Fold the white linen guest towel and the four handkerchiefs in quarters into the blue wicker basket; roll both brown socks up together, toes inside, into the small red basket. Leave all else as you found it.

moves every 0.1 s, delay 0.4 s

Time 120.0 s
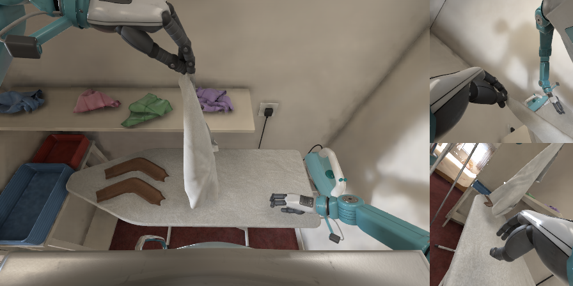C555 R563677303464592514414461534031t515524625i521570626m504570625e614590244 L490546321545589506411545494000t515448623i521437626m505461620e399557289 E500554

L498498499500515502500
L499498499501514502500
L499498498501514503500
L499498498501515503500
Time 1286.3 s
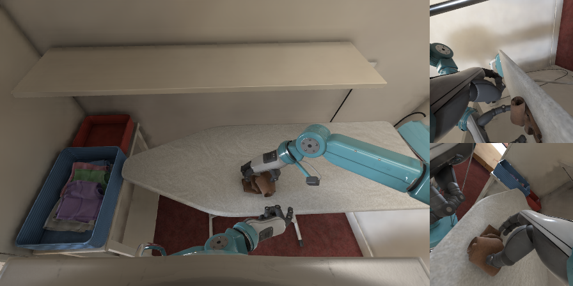C555 R541642316507600499401507512063t515508625i521586625m504585625e614576271 L544640294520550584402515515000t532422594i529390621m505460564e442611236 E500554

R493500501500499502500
R493500502500500502500
R493500502500500502500
R493500501500499502500
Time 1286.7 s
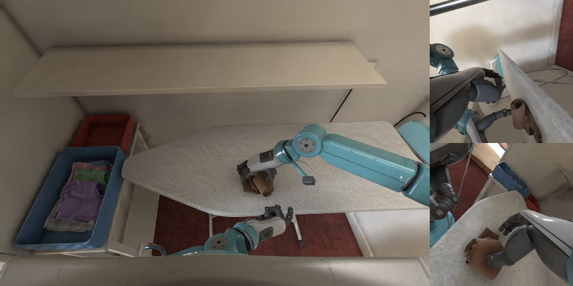C555 R538642316504600499401504511063t515508625i521586625m504585625e613577272 L544640294520550584402515515000t532422594i529390621m505460564e442611236 E500554

R495500501
hold
hold
hold
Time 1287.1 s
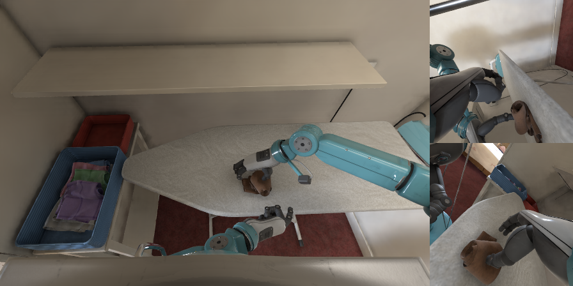C555 R535642317501600499401501511063t515508625i521586625m504585625e611578273 L544640294520550584402515515000t532422594i529390621m505460564e442611236 E500554

R499494499501498500500t500498500i500502500m500502500
R498489499501497500500t500493500i500507500m500508500
R499490499500496500500t500488500i500512500m500513500
R500492499500495501500
R504494499500494501500i500506500
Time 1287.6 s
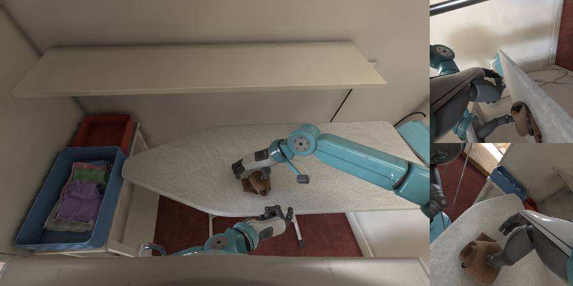C555 R533642317500600499400500510063t515508625i521586625m504585625e610578273 L544640294520550584402515515000t532422594i529390621m505460564e442611236 E500554

R508496498500494500500
R512498498500493500500
R515500498500493500500
R517504499500494501500
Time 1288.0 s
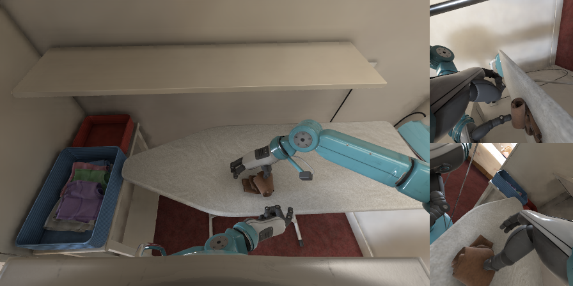C555 R533638317500600500400500504084t515497625i521596625m504597626e611577274 L544640294520550584402515515000t532422594i529390621m505460564e442611236 E500554

R517508498500495502500
R515511498499496502500
R512513499499496502500
R507512500500497504500
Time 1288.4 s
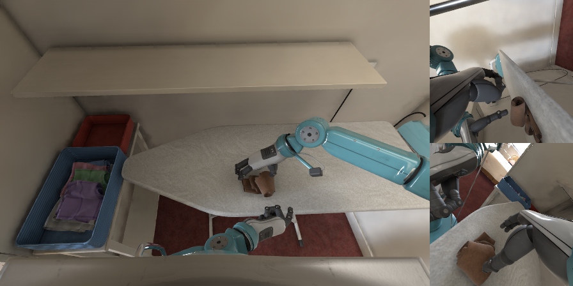C555 R538637316499600501400499494088t515495625i521598625m504598625e613575273 L544640294520550584402515515000t532422594i529390621m505460564e442611236 E500554

R503510500500498505500
R502508500499498505500
R502508499499498506500
R501507499499499506500
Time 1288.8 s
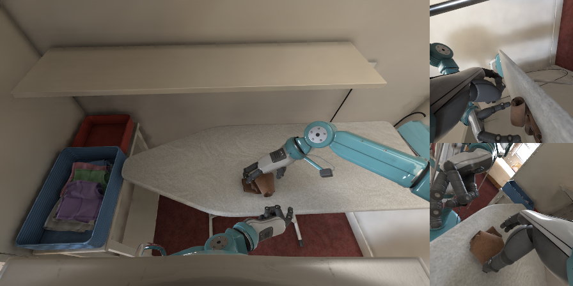C555 R544641315496600500401496487088t515495625i521598625m504599625e615576271 L544640294520550584402514515000t532422594i529390621m505460564e442611236 E500554

R501505500499499505500
R501503500
hold
hold
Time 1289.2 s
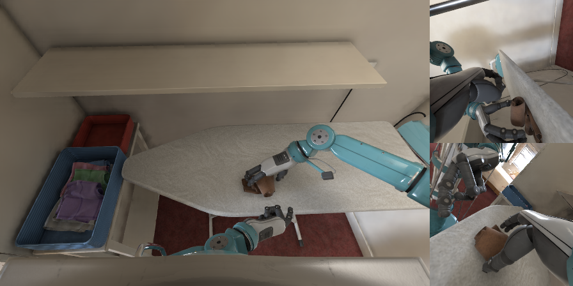C555 R545645315488599498402488483088t515495625i521598625m504599625e614578269 L544640294520550584402514515000t532422594i529390621m505460564e442611236 E500554

hold
R501500500500500502500t500505500i500494500m500495500
R502501501499500503500t500511500i500489500m500489500
R503502500499501503500t500511500i500488500m500488500
